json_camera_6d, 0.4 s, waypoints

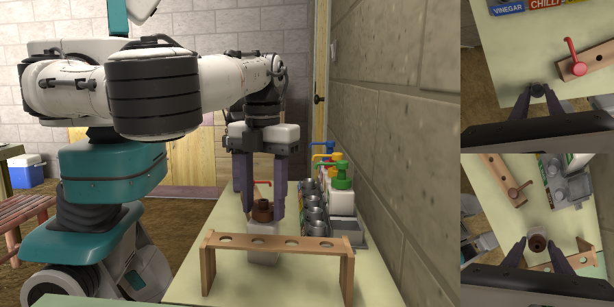R 64 107 643, 3 97 23, 80 12 -59, 58. L 26 99 1054, 3 97 23, -17 23 -96, 35. Base. Camera 359, -3 -97 -23
{"right": {"position": [0.064, 0.107, 0.643], "rotation": [0.601, -0.203, 0.773, 0.798, 0.115, -0.591], "gripper": 0.058}, "left": {"position": [0.026, 0.099, 1.054], "rotation": [0.984, 0.012, -0.176, -0.174, 0.227, -0.958], "gripper": 0.035}, "base": [0.000, 0.000, 0.000]}

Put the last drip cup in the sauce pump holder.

{"right": {"position": [0.064, 0.108, 0.643], "rotation": [-0.040, -0.229, 0.973, 0.999, -0.036, 0.032], "gripper": 0.058}, "left": {"position": [0.045, 0.066, 1.038], "rotation": [0.984, 0.013, -0.176, -0.175, 0.226, -0.958], "gripper": 0.030}, "base": [0.000, 0.000, 0.000]}
